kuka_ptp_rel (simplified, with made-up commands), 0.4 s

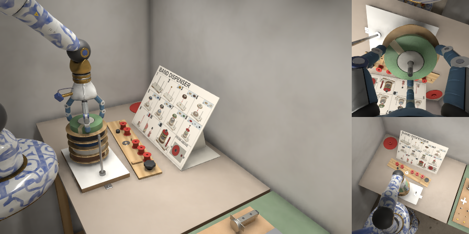R joints 1 2 15 132 -1 46 -60, 356 68 168, 0 -1 -100, 26 96 -1, 111, tips 0 -64 147, 56 33 147, -53 30 147. Torso joints 582. Base. Camera 100 -883 676, 50 74 -46, 84 -54 4

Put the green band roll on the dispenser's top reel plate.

PTP_REL {A1 -0.03, A2 -0.10, A3 0.03, A4 -0.16, A5 0.04, A6 0.26, A7 0.03}
GRIP(128.7)
SET_thumb({thumb_x 0.0, thumb_y -8.2, thumb_z 0.0})
SET_index({index_x 6.1, index_y 3.0, index_z 0.0})
SET_middle({middle_x -10.0, middle_y 5.8, middle_z -0.1})
